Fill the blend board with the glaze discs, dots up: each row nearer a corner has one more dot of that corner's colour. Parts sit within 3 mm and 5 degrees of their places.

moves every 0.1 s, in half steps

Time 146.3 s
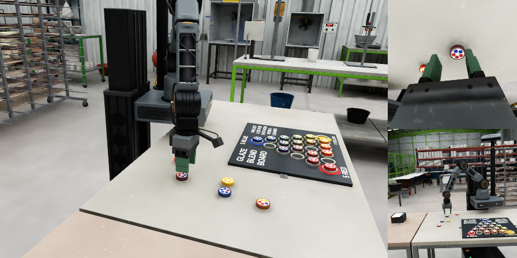C520 R495606451500600501469501405052e492486497

R487514492
hold
hold
hold
R502512499
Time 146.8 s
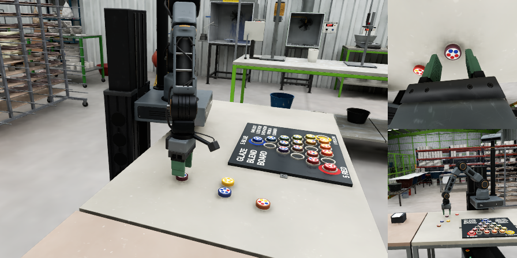C520 R493608450500600500469500405052e491487496

R501526497500502500491
R501528497
R500520500
R500510500
hold
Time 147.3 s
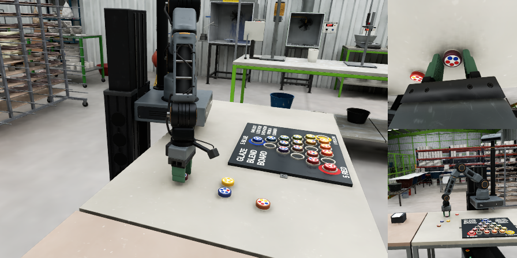C520 R493613449500600501469500405043e491491493

hold
R500500500500498500483
hold
hold
hold
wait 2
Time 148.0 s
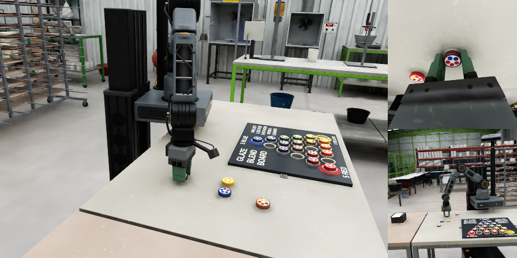C520 R493613449500600500469500405036e491491493

R503484501
R508468504
R527458511
R549456520
R576462531
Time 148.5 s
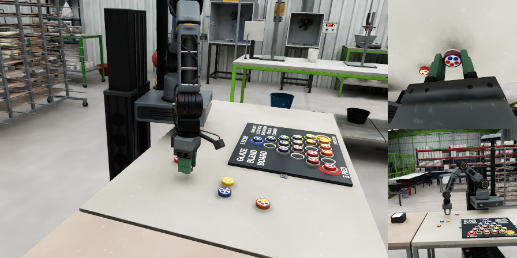C520 R499605452500600500469500405036e494485498

R595470538
R605482543
R608490543
R608496543
R608500543
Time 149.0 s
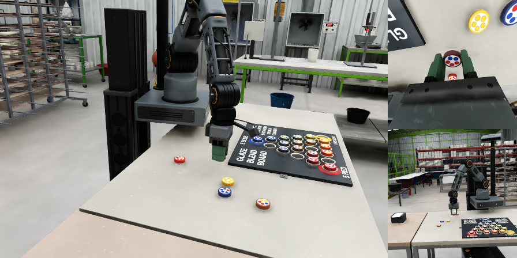C520 R525601462499600500469500405036e508481506

R611502544
R609502545
R609500545
R610500542
R610500542
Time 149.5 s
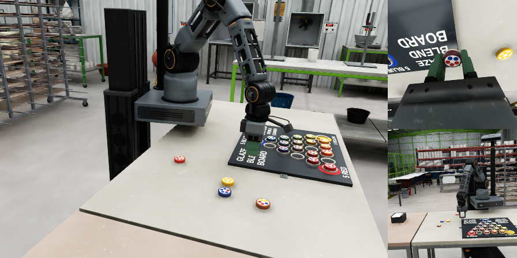C520 R554601474500600500469500405036e522483513

R610500542
R611500544
R608502543
R607504542
R600508539
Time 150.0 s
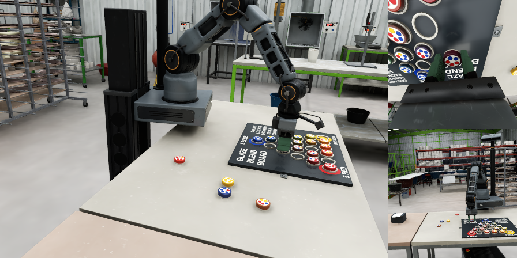C520 R582601485500600500469500405036e536489519

R580510531
R556512523
R532510512
R513510506
hold
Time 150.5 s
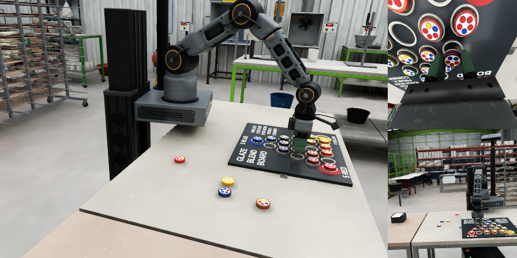C520 R596604490500600500469500405036e543495522

hold
hold
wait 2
R499510498
R499522498
R501526497
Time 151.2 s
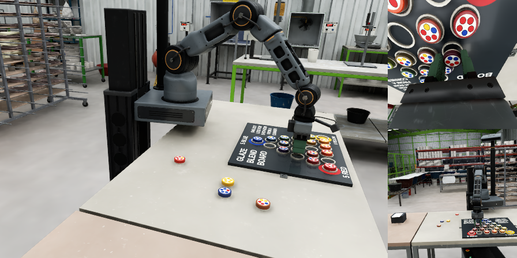C520 R595606490500600500469500405036e544497521

R500522500
R500516500
R500512500499502498510
R500506500500502500507
R500502500500500500500
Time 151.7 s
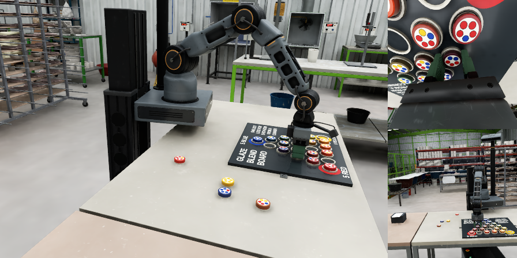C520 R595610490500600500469500405042e545499520

hold
hold
hold
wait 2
R498484497500500500504
R493468493
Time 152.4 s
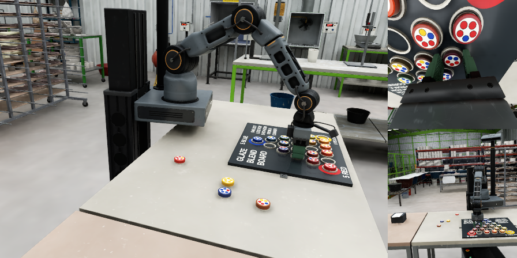C520 R595609490500600500469500405043e545499521

R479464483
R460470469
R440484449
R422494434
R415500427
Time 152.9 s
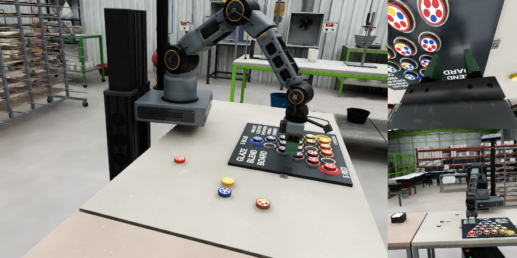C520 R583603480501600500469500405047e537492516

R414500428
R415500429
R415500427
R416500428
R415500427
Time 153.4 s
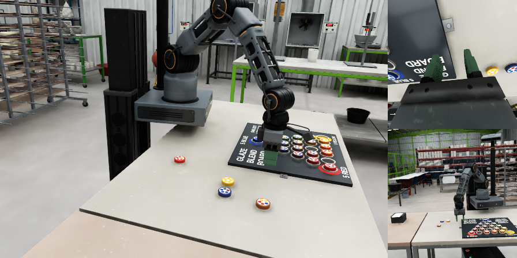C520 R563603463501600500469501405047e526491506

R415500427
R416500428
R415500427
R415502429
R417506430
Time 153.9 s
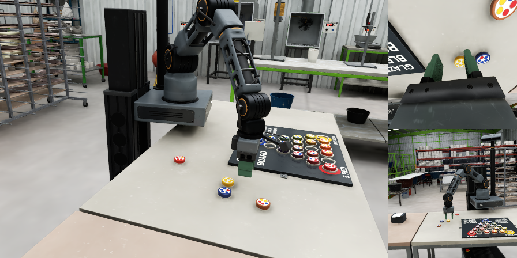C520 R539603442501600501469501405047e514494497

R425508434
R438514447
R456518462
R475516481
R489514491
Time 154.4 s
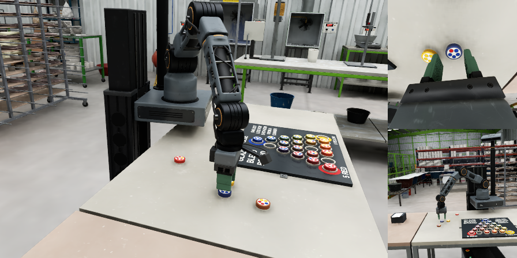C520 R524607430500600501469501405047e507500490

hold
hold
hold
R503512501
R502524499500500500496
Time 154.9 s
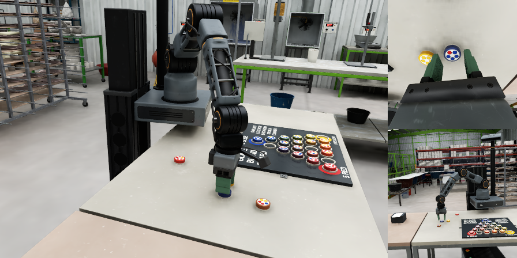C520 R524609429500600500469500405047e507501489

R502528499
R500520500
R501512502
R500504500
hold
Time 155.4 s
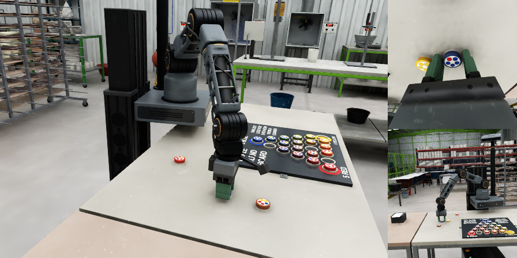C520 R524613429500600500469500405043e507505488

R500500500500500500483
hold
hold
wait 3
R501484502
R504468509
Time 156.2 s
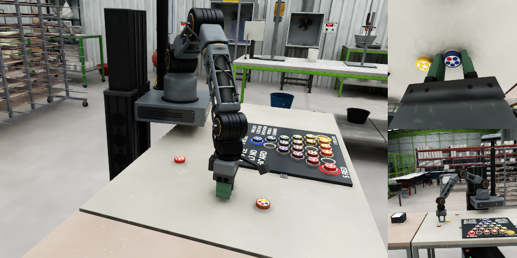C520 R524612429500600500469500405036e507504488

R515456526
R527456544
R543460568
R555468586500500500500
R560482597
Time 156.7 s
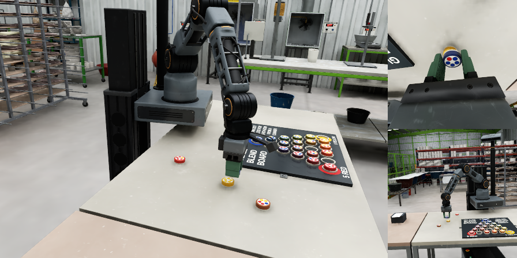C520 R533602443500600500469500405036e511491498

R562492600
R562498600
R562500600
R561500599
R561500599
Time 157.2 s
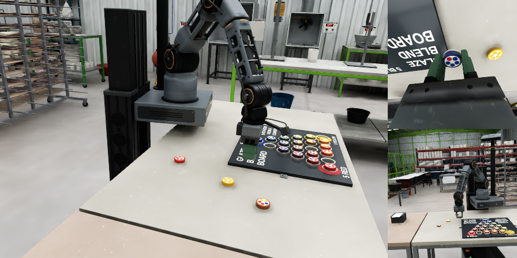C520 R549601469500600499469500405036e520483510

R564500599
R563500598
R564500599
R562500600
R560502597
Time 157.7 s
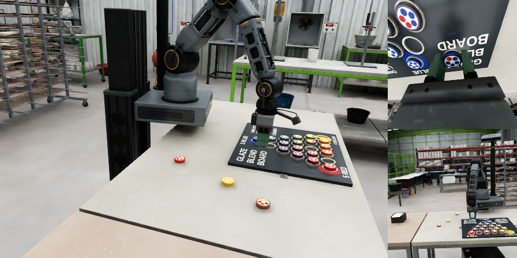C520 R565601495500600499469500405036e529480523

R557506589
R546510573
R534512552
R521512527
R509510511
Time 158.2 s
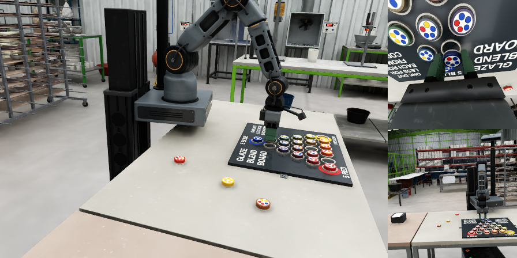C520 R576603512500600500469500405036e536482532

hold
hold
R500500500
hold
R500502500
R500510500
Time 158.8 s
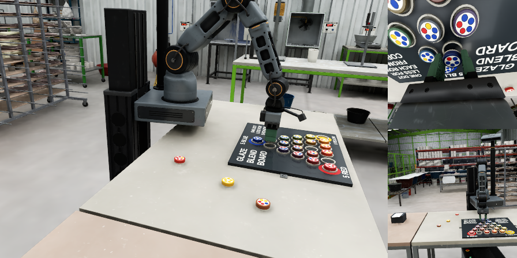C520 R576605512501600500469500405036e536482532

R502522499
R502526499
R499522498
R499514498
R500510500500500500510
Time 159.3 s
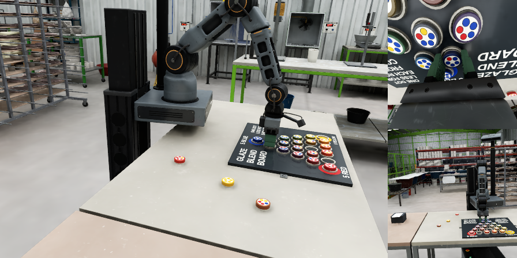C520 R576610512501600500469500405036e539486530

R500506500500500500507
R500502500
hold
hold
hold
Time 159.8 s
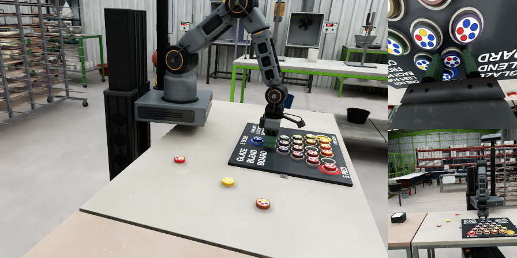C520 R576610512501600500469500405043e540486530

hold
hold
R497484499500500500509
R493468497
R474462491
R452470482
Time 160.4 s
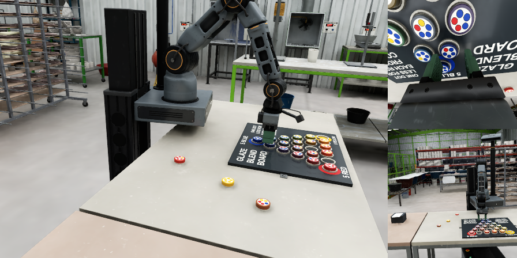C520 R572605511501600500469500405052e536482531

R428482471
R409492464
R400498461
R399500459
R399500459
